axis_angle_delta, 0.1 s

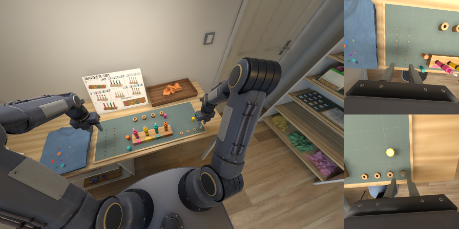R 408 -339 96, 0 1 -100, 1 -100 -1, 30. L 470 296 200, 0 0 -100, 1 -100 0, 40. Base. Camera 45 -21 759, 59 -17 -79, -28 -96 0

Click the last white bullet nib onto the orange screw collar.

right position: -0.1 -0.6 -1.1; rotation: -0.84 -0.53 -0.05 0.3
left position: 0.0 0.0 0.0
base: 0.0 0.0 0.0
